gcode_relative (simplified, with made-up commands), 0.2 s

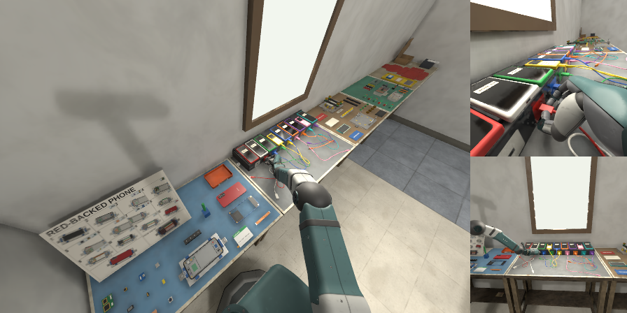R 557 615 20, -5 73 -68, 100 8 2, 4, tips 18 32 107, 18 58 109, 7 43 68. Base. Head 52 50. Camera -13 233 825, 40 51 -77, 79 -62 0

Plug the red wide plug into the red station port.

G91 G1 X0.5 Y-0.6 Z0.6 A0.0 B0.0 C0.0 S0.0
M100 (thumb) 0.8 3.3 -2.8
M100 (index) 1.0 -2.2 -3.0
M100 (middle) 0.0 0.0 -2.3
